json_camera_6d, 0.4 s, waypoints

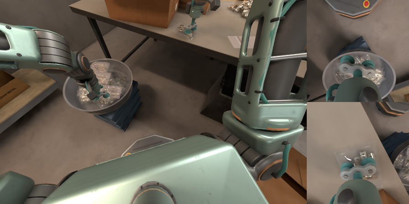R 186 -358 512, 0 49 87, -75 57 -32, 0. L -249 -27 489, 0 48 87, -96 23 -13, 40. Camera 1091, 0 -48 -88
{"right": {"position": [0.186, -0.358, 0.512], "rotation": [0.660, 0.655, -0.368, -0.752, 0.575, -0.323], "gripper": 0.000}, "left": {"position": [-0.249, -0.027, 0.489], "rotation": [0.265, 0.844, -0.467, -0.964, 0.232, -0.129], "gripper": 0.040}}

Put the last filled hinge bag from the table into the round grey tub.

{"right": {"position": [0.158, -0.351, 0.444], "rotation": [0.646, 0.675, -0.357, -0.763, 0.554, -0.334], "gripper": 0.000}, "left": {"position": [-0.249, -0.027, 0.489], "rotation": [0.265, 0.844, -0.466, -0.964, 0.232, -0.129], "gripper": 0.040}}
